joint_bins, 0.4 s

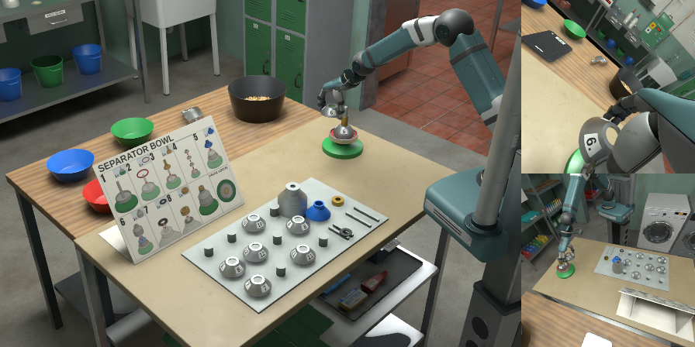R joints -13 37 92 13 0, 686 158 199, 0 0 -100, 97 22 0, 68, tips 16 5 125, 24 88 125, 7 89 125. Torso joints 755. Base. Camera -883 1121 1158, 76 -34 -55, -41 -91 0

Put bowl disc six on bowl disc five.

150 144 103 137 129 142 128 128 128 128 128 128 128 128 128 128 128 128 128
